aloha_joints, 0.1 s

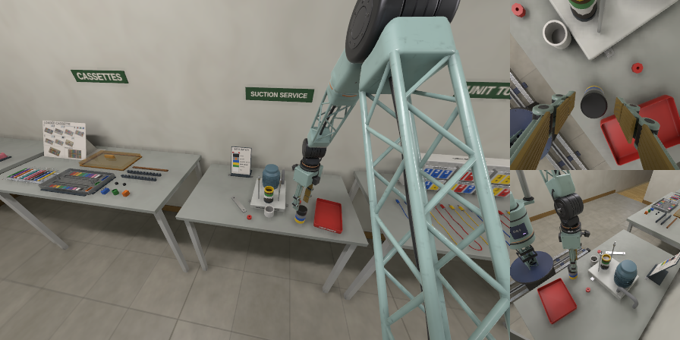R joints -6 42 109 0 29 -42, 763 79 143, 1 0 -100, 74 -67 1, 78. Torso joints 148. Camera 67 224 834, 80 13 -58, 16 -99 0
[-0.108, 0.729, 1.905, -0.001, 0.499, -0.731, 0.44, 0.148]

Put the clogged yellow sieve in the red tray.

[-0.143, 0.725, 1.811, -0.002, 0.605, -0.695, 0.44, 0.148]
